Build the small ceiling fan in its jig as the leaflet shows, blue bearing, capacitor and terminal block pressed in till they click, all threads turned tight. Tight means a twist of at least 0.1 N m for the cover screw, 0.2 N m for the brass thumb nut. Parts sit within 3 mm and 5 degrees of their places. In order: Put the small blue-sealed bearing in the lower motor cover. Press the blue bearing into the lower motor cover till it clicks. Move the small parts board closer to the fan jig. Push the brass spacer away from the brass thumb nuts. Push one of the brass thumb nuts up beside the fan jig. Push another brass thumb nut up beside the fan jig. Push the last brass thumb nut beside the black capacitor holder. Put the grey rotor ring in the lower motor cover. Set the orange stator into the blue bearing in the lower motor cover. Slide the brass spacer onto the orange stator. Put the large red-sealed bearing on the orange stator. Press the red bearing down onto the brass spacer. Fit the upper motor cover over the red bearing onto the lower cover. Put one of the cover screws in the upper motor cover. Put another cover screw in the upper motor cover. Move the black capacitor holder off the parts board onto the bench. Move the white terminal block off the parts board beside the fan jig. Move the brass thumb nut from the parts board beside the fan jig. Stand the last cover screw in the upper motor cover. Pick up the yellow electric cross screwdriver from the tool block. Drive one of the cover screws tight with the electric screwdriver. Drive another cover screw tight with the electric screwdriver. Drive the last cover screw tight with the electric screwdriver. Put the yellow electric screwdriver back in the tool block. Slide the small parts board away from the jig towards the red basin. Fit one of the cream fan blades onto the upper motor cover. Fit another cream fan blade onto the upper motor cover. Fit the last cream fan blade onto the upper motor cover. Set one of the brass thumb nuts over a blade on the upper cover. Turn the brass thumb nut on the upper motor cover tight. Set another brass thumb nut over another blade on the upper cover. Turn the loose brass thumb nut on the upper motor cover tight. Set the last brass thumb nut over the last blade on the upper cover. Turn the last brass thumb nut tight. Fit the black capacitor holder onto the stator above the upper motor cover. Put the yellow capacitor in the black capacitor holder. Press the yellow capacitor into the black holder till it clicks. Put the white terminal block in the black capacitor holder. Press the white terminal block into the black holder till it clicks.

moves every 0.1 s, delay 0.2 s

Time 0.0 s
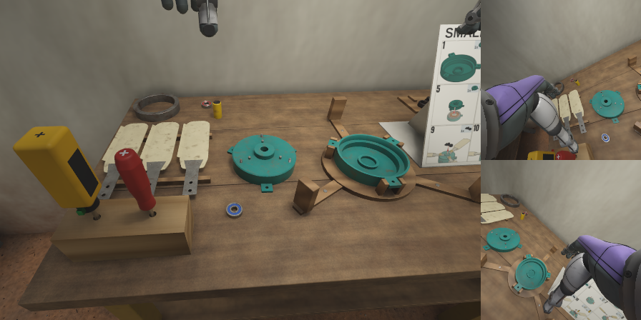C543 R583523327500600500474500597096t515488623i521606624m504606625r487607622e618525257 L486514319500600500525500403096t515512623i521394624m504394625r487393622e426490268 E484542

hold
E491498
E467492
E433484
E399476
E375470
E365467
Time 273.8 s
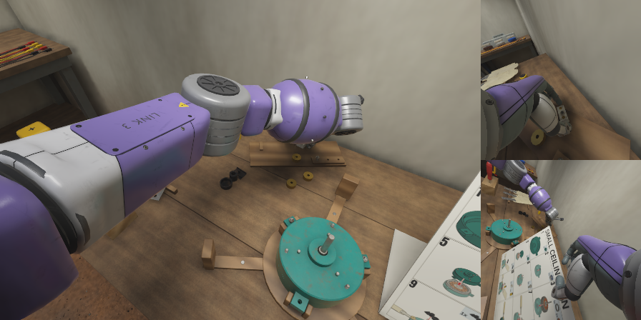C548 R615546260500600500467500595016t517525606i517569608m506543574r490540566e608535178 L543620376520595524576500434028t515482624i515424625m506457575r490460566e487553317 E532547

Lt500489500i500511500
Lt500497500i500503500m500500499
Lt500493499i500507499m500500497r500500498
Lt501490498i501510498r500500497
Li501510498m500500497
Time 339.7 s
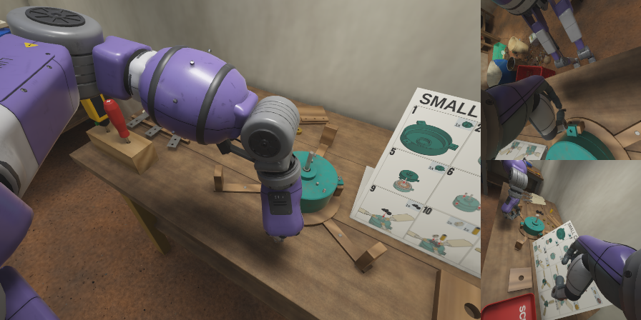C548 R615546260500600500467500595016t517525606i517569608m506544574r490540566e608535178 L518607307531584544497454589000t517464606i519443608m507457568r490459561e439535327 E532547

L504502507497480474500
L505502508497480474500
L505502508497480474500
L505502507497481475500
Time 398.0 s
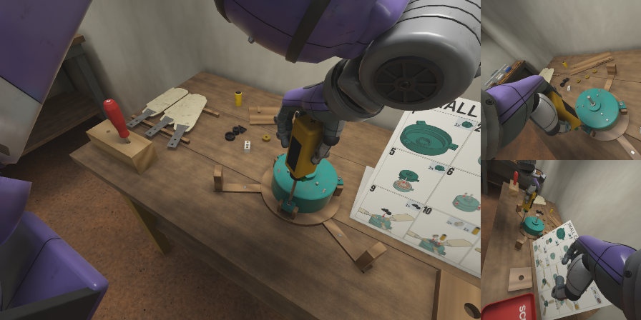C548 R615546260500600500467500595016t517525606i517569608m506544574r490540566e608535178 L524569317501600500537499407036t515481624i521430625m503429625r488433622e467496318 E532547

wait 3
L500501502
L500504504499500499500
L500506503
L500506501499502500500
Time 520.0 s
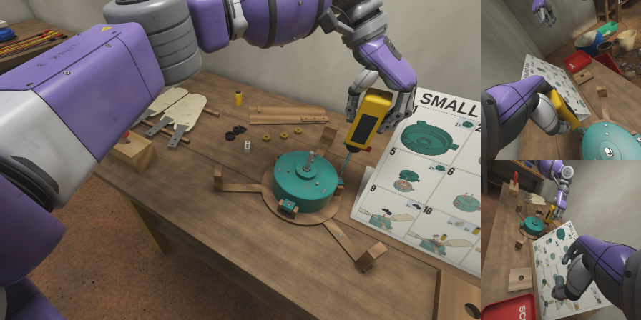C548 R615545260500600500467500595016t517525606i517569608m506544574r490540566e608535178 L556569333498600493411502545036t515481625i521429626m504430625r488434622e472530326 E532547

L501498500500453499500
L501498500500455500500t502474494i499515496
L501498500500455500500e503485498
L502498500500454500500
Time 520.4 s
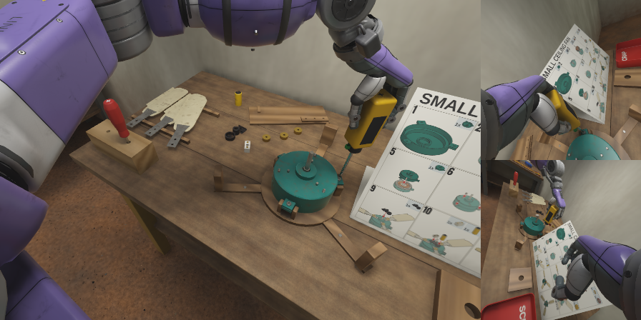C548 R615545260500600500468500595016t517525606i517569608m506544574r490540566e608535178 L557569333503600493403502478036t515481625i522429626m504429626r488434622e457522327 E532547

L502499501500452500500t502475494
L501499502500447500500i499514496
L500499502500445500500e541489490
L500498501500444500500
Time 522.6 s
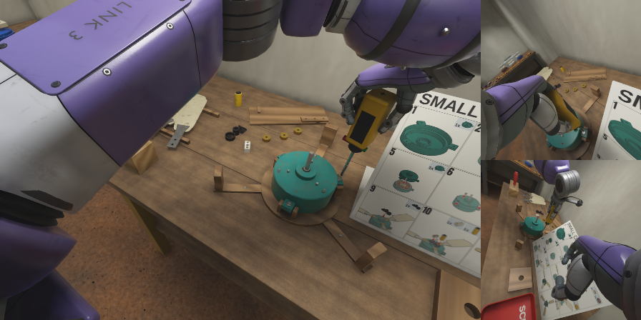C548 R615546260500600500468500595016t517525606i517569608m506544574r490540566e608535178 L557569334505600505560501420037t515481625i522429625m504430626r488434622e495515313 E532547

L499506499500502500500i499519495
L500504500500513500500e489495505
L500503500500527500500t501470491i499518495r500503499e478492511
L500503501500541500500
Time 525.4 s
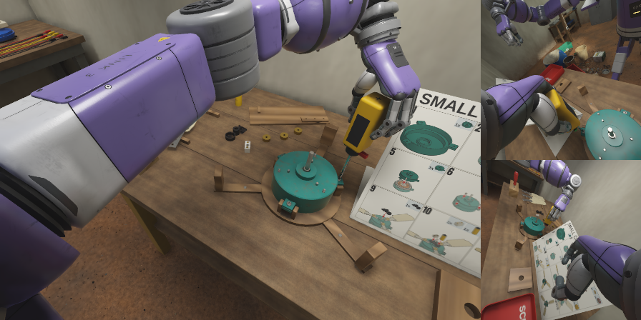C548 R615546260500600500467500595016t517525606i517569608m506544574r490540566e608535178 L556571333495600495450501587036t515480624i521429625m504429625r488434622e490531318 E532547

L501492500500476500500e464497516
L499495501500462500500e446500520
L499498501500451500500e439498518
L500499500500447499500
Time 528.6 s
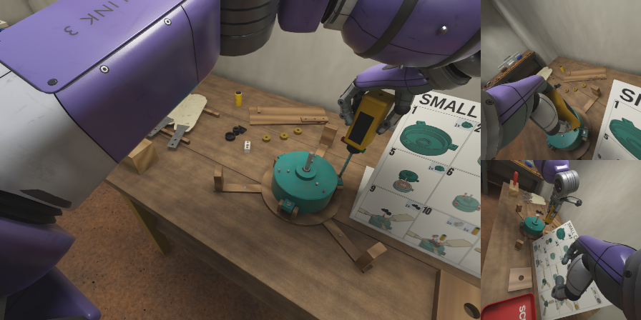C548 R615546260500600500467500595016t517525606i517569608m506544574r490540566e608535178 L556569334505600505560501420036t516480625i520429626m504430626r488434621e495514313 E532547

L500506499
L499504500500509500500i500516496m501508498
L500503500500522500500
L500503500500537500500e468492515
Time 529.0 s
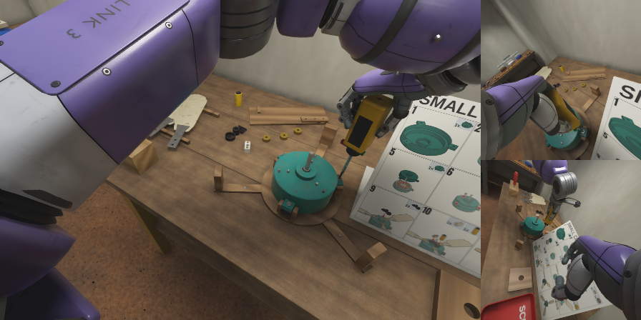C548 R615546260500600500467500595016t517525606i517569608m506544574r490540566e608535178 L556571334506600506560501420036t516481625i521429626m504430625r488434621e495515313 E532547

L500503500499548500500m500508497
L500503500499554501500e451497519
L500503500500557500500e451501517
L500503500500557500500
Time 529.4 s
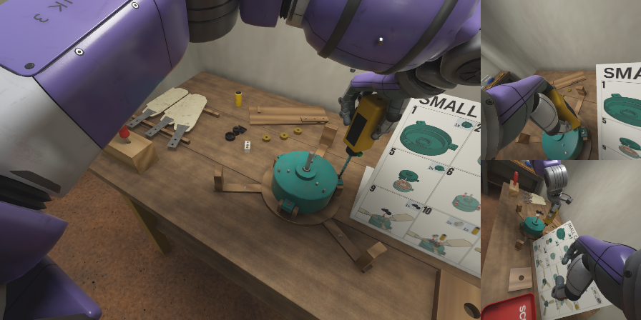C548 R615546260500600500467500595016t517525606i517569608m506544574r490540566e608535178 L557571334508600503517501402036t516480624i521429626m504430625r488434621e483512319 E532547

L500503499499556500500t501471492i499517495m500509498e454512512
L500503499499552500500
L500503500500548500500e475512505
L500503500500545500500
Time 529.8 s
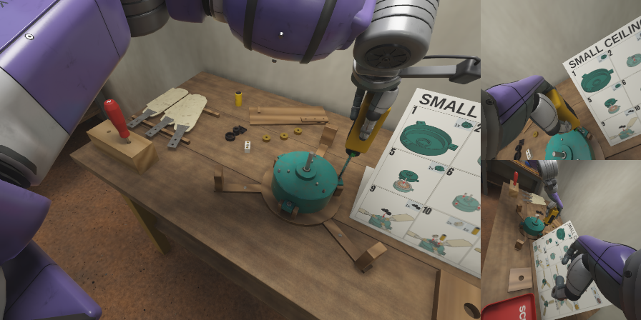C548 R615546260500600500467500595016t517525606i517569608m506544574r490540566e608535178 L557571334507600497441501419036t516480624i521429626m504430625r488434621e464514325 E532547

L500503500499544500500
L500503500499543500500
L500503500500545500500e514540503
L500503500499550500500
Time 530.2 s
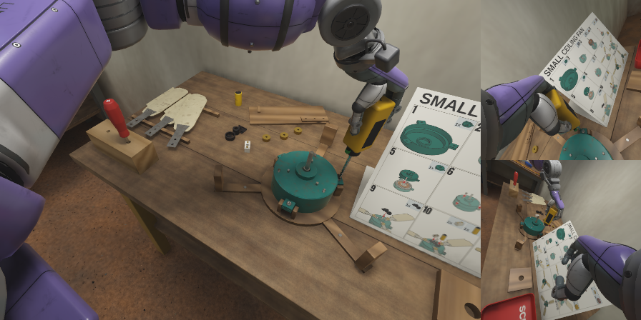C548 R615545260500600500468500595016t517525606i517569608m506544574r490540566e608535178 L557571333503600493404501473036t516480625i521429625m504430625r488434621e457520327 E532547

L499503500499554500500
L500503499499556500500
L500503498499551500500
L500503498499543500500
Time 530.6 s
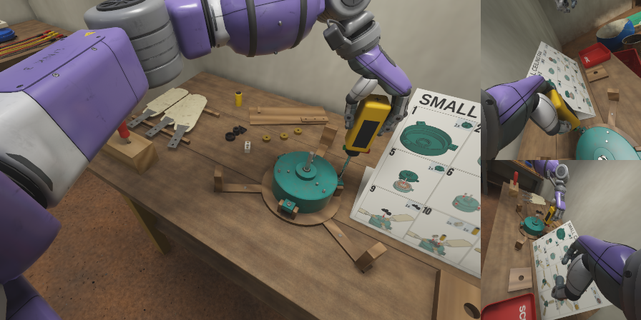C548 R615546260500600500468500595016t517525606i517569608m506544574r490540566e608535178 L556572333498600493408501540036t516480625i521429625m504430625r488434621e467533327 E532547

L500503499500530500500e544491481
L500502499500514501500
L499502500500504501500
hold
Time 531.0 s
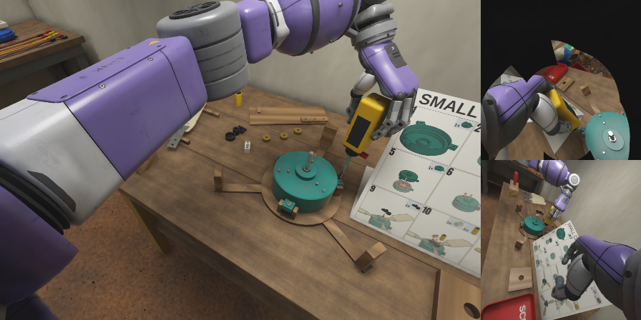C548 R615546260500600500467500595016t517525606i517569608m506544574r490540566e608535178 L556572333495600495447502585036t516480624i521429625m504430626r488434621e488531319 E532547

hold
L500498499
L500494500500498500500
L501492500500487500500
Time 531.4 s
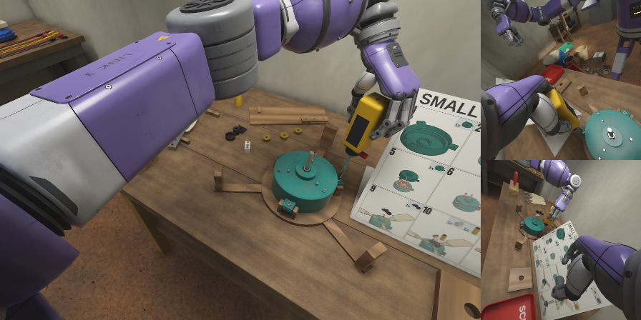C548 R615546260500600500467500595016t517525606i517569608m506544574r490540566e608535178 L556571333495600495450502587036t516480625i521429625m504430626r488434621e490530318 E532547

L500493500500473500500t500472492
L499496500500459500500e444502521
L500498500500450500500e440497517
L500498500499447499500
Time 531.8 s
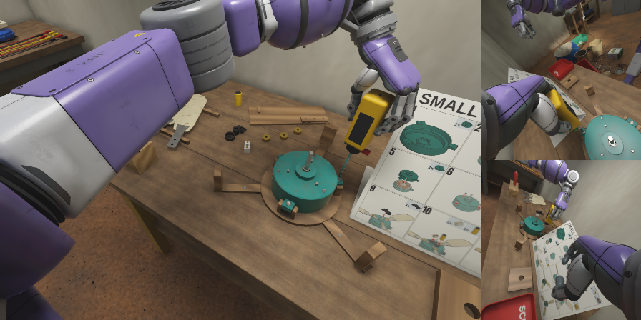C548 R615546260500600500467500595016t517525606i517569608m506544574r490540566e608535178 L556569333495600494430501571036t515480624i521429625m504429626r488434621e482531322 E532547

L501498500499447499500
L501498500499451499500e469477501
L500498499500454499500
L500498500500455499500
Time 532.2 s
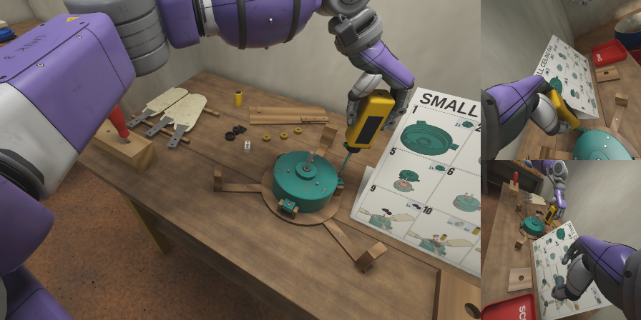C548 R615545260500600500468500595016t517525606i517569608m506544574r490540566e608535178 L556569333500600492400501505036t515480624i521429625m504429626r488434621e461528328 E532547

Re500500500 L500499500500455499500e503491498
L501499500500454500500
L501499500500450500500t502473493i499516496m500509497r501502500
L500498501500447500500
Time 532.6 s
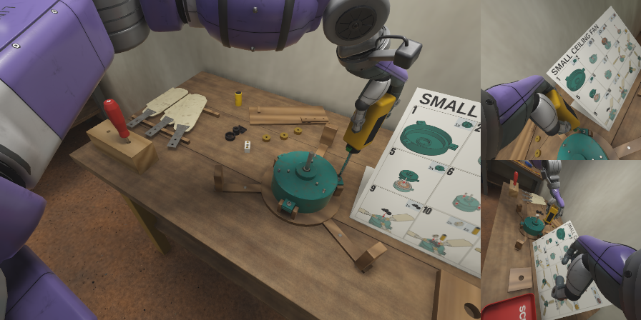C548 R615546260500600500467500595016t517525606i517569608m506544574r490540566e608535178 L556569333505600494417501444036t515480624i521429625m504429626r488433621e457519327 E532547

L500498501500444500500e542490490
L500498500500443500500e549488485
L500499500500443500500e551490481
L499499500500445501500
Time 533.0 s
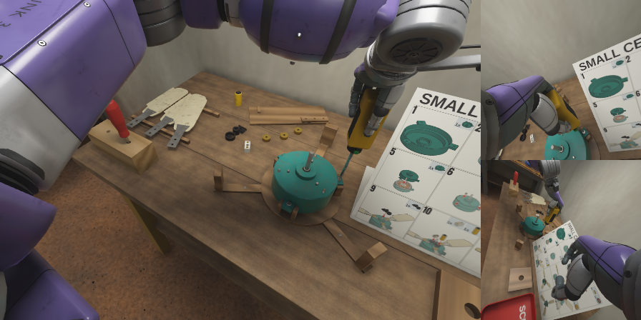C548 R615546260500600500467500595016t517525606i517569608m506544574r490540566e608535178 L557569334508600499478501402036t515480624i521429626m503429626r488433622e470516324 E532547

L499499499500452501500e545503480
L499499498500462501500e533498481
L499500499500477501500
hold
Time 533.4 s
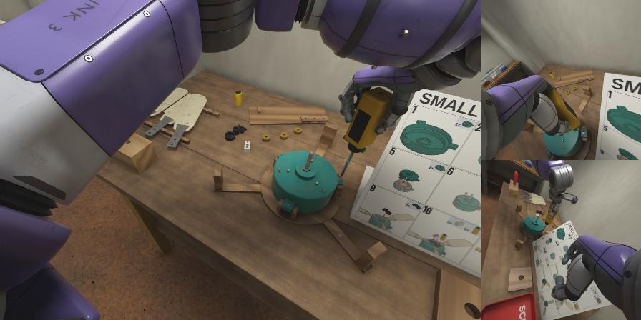C548 R615545260500600500468500595016t517525606i517569608m506544574r490540566e608535178 L556569334507600505549501413036t515480624i521429626m503429626r488433622e489515316 E532547

hold
hold
hold
hold
hold
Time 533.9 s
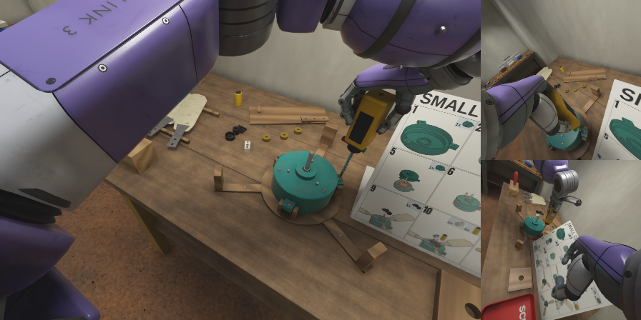C548 R615545260500600500467500595016t517525606i517569608m506544574r490540566e608535178 L556569334505600506559501420036t515480624i521429626m503429626r488433622e494514313 E532547

L500501500499499500500
L500503500499499501500
L501505500e503500498
L501505500500502500500
L500504500500513500500
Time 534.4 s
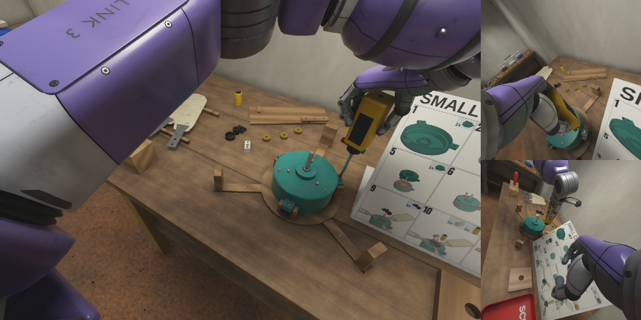C548 R615545260500600500467500595016t517525606i517569608m506544574r490540566e608535178 L556570334504600505560501420036t515480624i521429626m503429626r488433622e495515313 E532547

L499503500500527500500
L500502500500541500500e465493517
L500502500500550500500
L500502499500555500500e451495518
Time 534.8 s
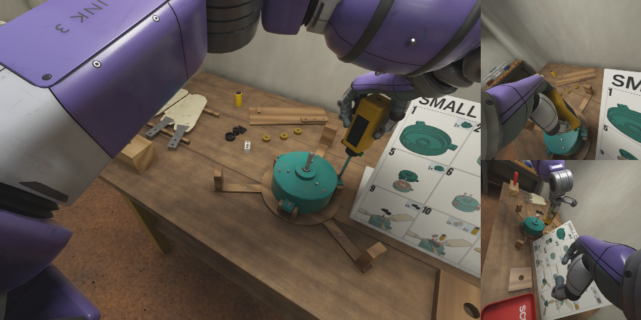C548 R615546260500600500467500595016t517525606i517569608m506544574r490540566e608535178 L557572334506600504538501407036t515480625i520429626m503429626r488434622e491514315 E532547

L500502499500556500500
L500502499500557500500
L499503499499556500500e454513512
L499503500499552500500
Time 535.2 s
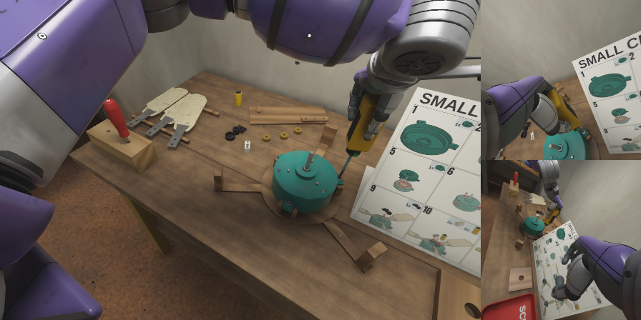C548 R615545260500600500467500595016t517525606i517569608m506544574r490540566e608535178 L557571334507600499463502407036t515480624i520429626m503430626r488434622e473512323 E532547

L499503500500549500500
L500502500500547499500
L500502500499544499500
L500502500499544500500
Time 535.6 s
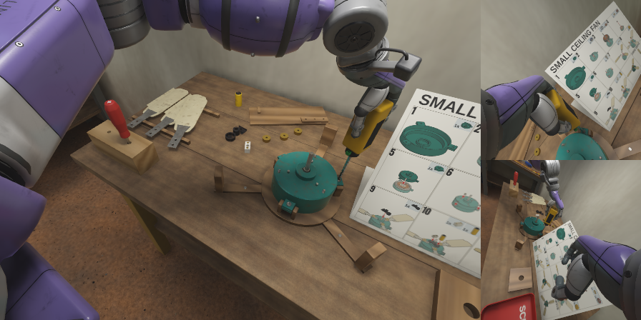C548 R615546260500600500467500595016t517525606i517569608m506544574r490540566e608535178 L557572333504600495410502456036t515480625i520429626m503430625r488434622e458518327 E532547

L500502500500546500500e518536502
L500502499500550500500
L499503500499552500500
L499502499499554500500
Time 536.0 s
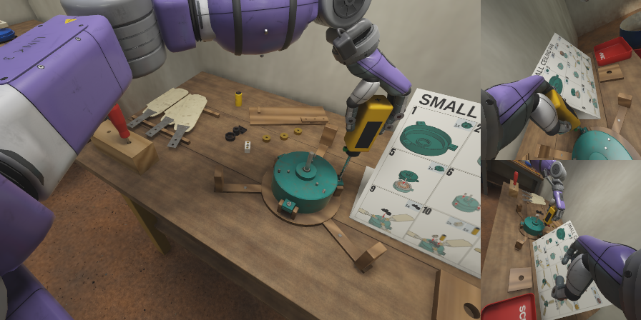C548 R615546260500600500468500595016t517525606i517569608m506544574r490540566e608535178 L557572333501600494402502519036t515480624i520429626m503430625r488434622e460528328 E532547

L500502499499548500500
L500502499500540500500t501472492m501510496r500502500
L500502499500524501500
L500502499500511501500e518494491
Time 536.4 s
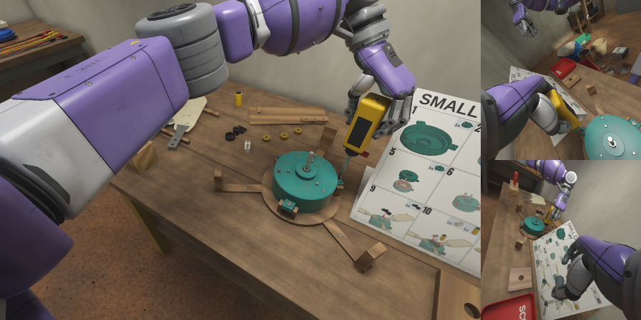C548 R615546260500600500468500595016t517525606i517569608m506544574r490540566e608535178 L556572333497600494437503578036t515480624i520429626m503430625r488434622e480533323 E532547

Lt501469491i500518495r500503499
Li500519495
hold
L500498500
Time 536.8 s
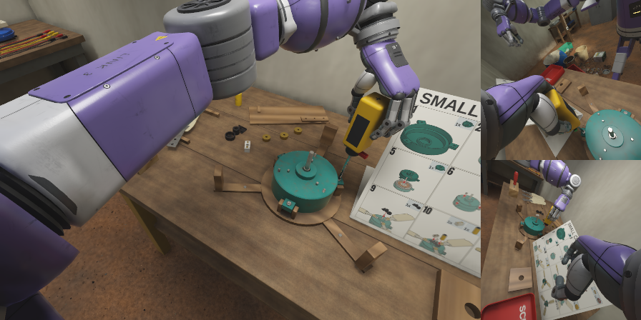C548 R615545260500600500468500595016t517525606i517569608m506544574r490540566e608535178 L556571333496600495450502587036t515480624i521429626m504429625r488434622e490531319 E532547

L500494500500499500500
L500492500500489500500
L500493500500475500500t501470492i499517496
L499496500500461500500t502471492e446502520
L499497500500451500500t501472493i499516496m500509497e440498517
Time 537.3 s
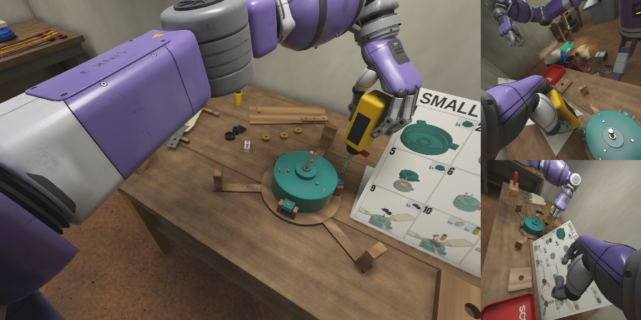C548 R615545260500600500467500595016t517525606i517569608m506544574r490540566e608535178 L556570333496600495446502584036t515481625i521429626m504430625r488434622e487530320 E532547

L500498500499448499500t501474493
L501498499499448499500t501475494i500515496r500502500e457486506
L501498499499451499500t501476494i500514496m501508497
L501498500500454499500
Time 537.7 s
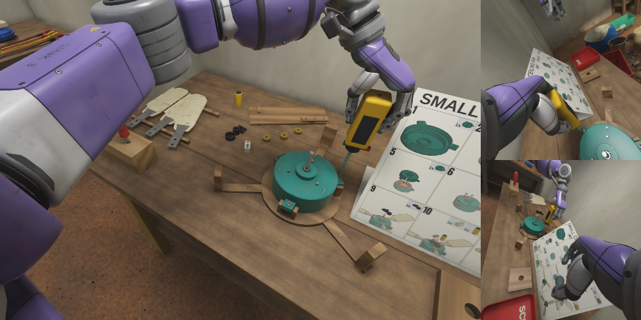C548 R615546260500600500467500595016t517525606i517569608m506544574r490540566e608535178 L556569333499600494406501535036t515481625i521429626m504430625r488434622e465530327 E532547

L500499500500455499500
L501499500500454499500t501473493i499515496m500509497r501503499
L501498500500453500500t502469491i499517495m500510497r501504499
L501498500500449500500
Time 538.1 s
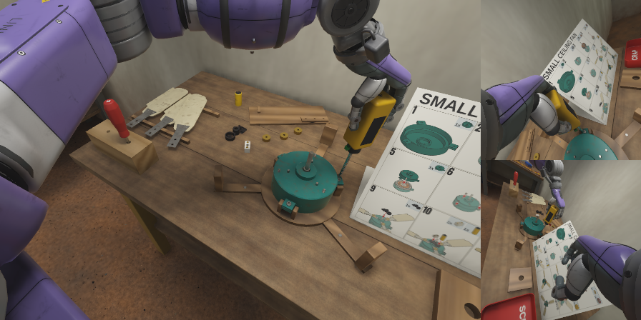C548 R615546260500600500467500595016t517525606i517569608m506544574r490540566e608535178 L556569333504600494405502468037t515481625i521429626m505430625r488434622e457522327 E532547

L500498501500446500500r500503499
L500499501500445500500t502470491e544488489
L500499501500443500500
L500498500500444500500
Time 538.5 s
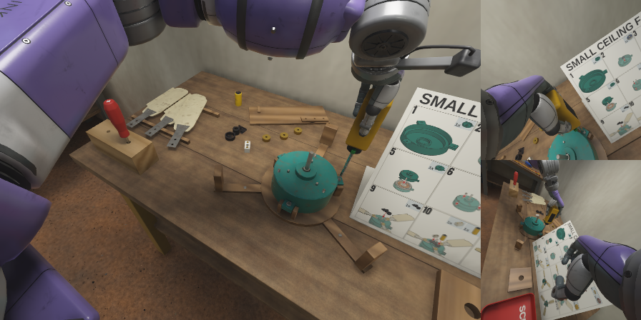C548 R615546260500600500467500595016t517525606i517569608m506544574r490540566e608535178 L557569333507600498449502414036t515481625i521430626m504430625r488434622e465516325 E532547

L500500500500444501500t502471492e551504480
L500500499500451501500e544502479
L499500498499461501500e536498480
L499498499499476501500t501473493i500516496m500509497
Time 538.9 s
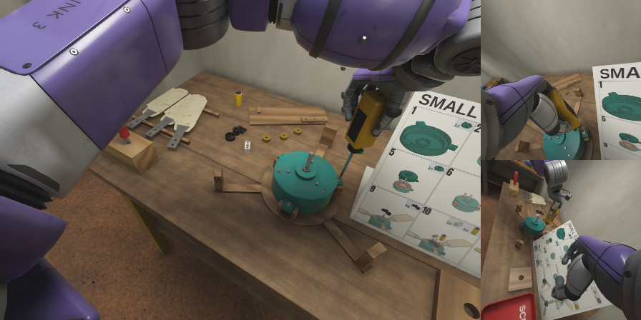C548 R615546260500600500467500595016t517525606i517569608m506544574r490540566e608535178 L557569334507600503526501404036t515481625i521429626m504430625r488434622e485515319 E532547

L499498500500490501500
L499499500
hold
Lt501474493i499515496m500508497r501502500
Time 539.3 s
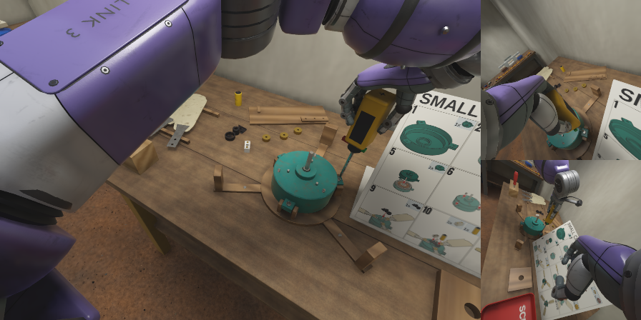C548 R615545260500600500468500595016t517525606i517569608m506544574r490540566e608535178 L556569334504600505560501420036t515481625i521429626m504430625r488434622e495515313 E532547

hold
hold
L500502500500500499500r500503499
L500505499500501498500e499498501
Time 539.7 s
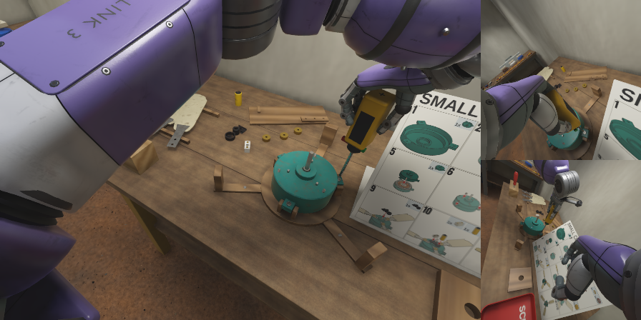C548 R615546260500600500467500595016t517525606i517569608m506544574r490540566e608535178 L556569334504600505560502420036t515481625i521429626m504430625r488434622e495515313 E532547

L500506500t501473493i499516496m500509497
L499505500500502500500
L500504500500513500500
L500505500500527500500
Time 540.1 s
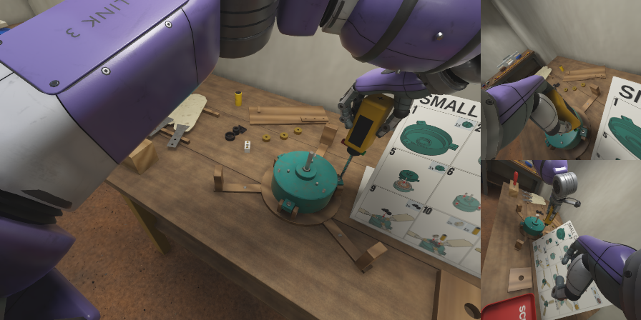C548 R615546260500600500467500595016t517525606i517569608m506544574r490540566e608535178 L557571334506600505560501420036t515481625i521429626m504430625r488434622e495515313 E532547

L500505501499541500500
L500505500499551501500t501472492e457496519
L500505500500555501500t501471492i500517495e452498518
L500505499500556500500e450502516
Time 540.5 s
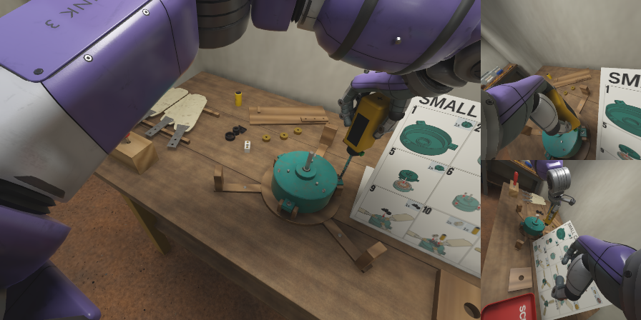C548 R615546260500600500467500595016t517525606i517569608m506544574r490540566e608535178 L557571334508600503529501404036t516481625i521429626m504430625r488435622e486513318 E532547

L499505499500556500500t501469491i500518495m501510497e452509514
L499505500500555500500r501503499e457514511
L500505500500551500500e466516508
L500505500500548500500e476515506
